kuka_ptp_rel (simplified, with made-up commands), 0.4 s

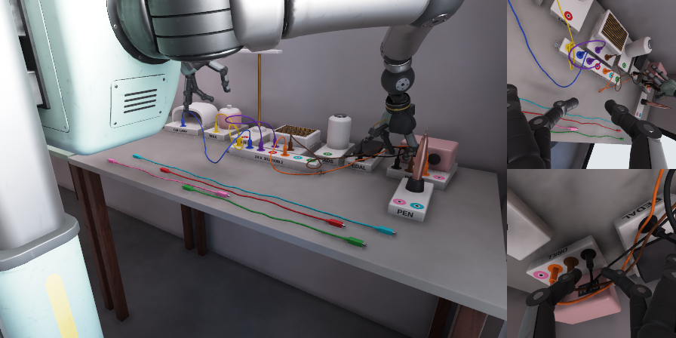R joints 100 43 -121 71 -53 -1 59, 716 -401 857, 37 -9 -93, 46 88 9, 29, tips 0 -24 145, 23 103 129, 0 22 147, -23 101 131. L joints 106 45 -89 136 -71 -12 -64, 481 73 1023, 45 -33 -83, 29 -82 49, 39, tips 0 30 145, 23 -103 129, 0 -28 147, -23 -102 129. Torso joints 691. Base. Camera -255 -529 1180, 77 50 -39, 54 -84 -1

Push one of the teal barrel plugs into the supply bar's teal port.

R: PTP_REL {A1 7.68, A2 1.67, A3 0.85, A4 4.10, A5 -7.04, A6 1.77, A7 0.97}
R: GRIP(28.5)
L: PTP_REL {A1 0.24, A2 0.00, A3 0.16, A4 -0.07, A5 -0.11, A6 0.37, A7 0.05}
L: GRIP(39.8)
SET_torso({t1 -2.2})
